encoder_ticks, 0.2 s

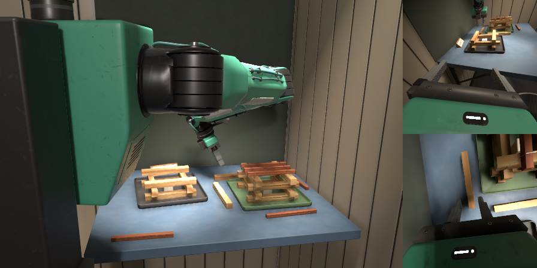R joints 83 32 -107 79 -114 83 -52, 692 -285 83, 14 -41 -90, -96 -28 -2, 40. L joints -23 50 -4 121 111 -30 88, 446 243 113, 57 -79 -24, -81 -49 -30, 110. Torso joints 712. Base. Camera -540 -313 510, 96 8 -25, 8 -100 0
2998,2411,830,2951,746,2991,1459,40,1789,2612,1999,3423,3315,1709,3049,110,712,0,0,2048

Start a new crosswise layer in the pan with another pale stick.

2980,2419,821,2895,739,2964,1414,40,1789,2612,1999,3423,3315,1709,3049,110,712,0,0,2048
